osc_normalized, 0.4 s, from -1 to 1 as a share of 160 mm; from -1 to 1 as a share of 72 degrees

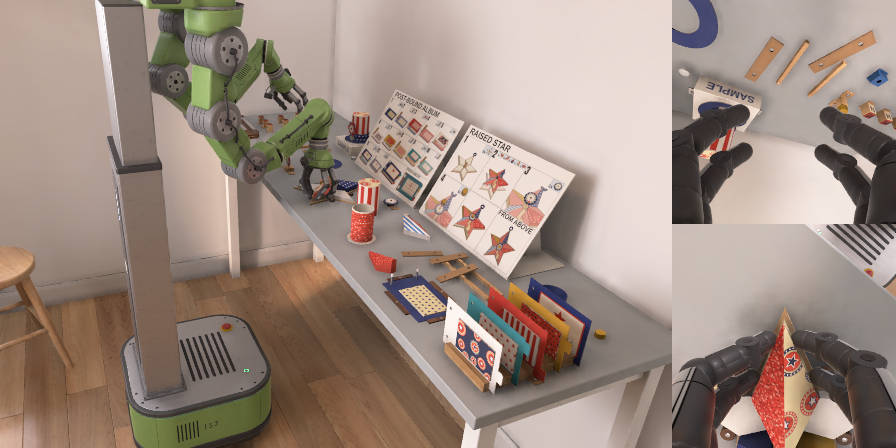R 408 -62 23, -4 -9 -100, -60 80 -5, 10, tips 18 -13 146, 18 14 146, -18 29 146, -18 -29 146. L 495 382 184, 52 22 -82, -45 89 -4, 56, tips 18 36 147, 18 -36 147, -18 -35 147, -18 36 147. Base. Camera -256 -1632 763, 38 81 -44, 91 -41 4

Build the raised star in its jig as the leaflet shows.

[-0.002, -0.001, 0.012, 0.000, 0.000, 0.000, 0.74, 0.000, -0.019, 0.003, 0.000, 0.035, 0.003, 0.000, 0.033, 0.000, 0.000, -0.028, 0.003, 0.000, 0.000, 0.000, 0.000, 0.000, 0.000, 0.10, 0.000, 0.000, 0.000, 0.000, 0.000, 0.000, 0.000, 0.000, 0.000, 0.000, 0.000, 0.000, 0.000, 0.000, 0.000]
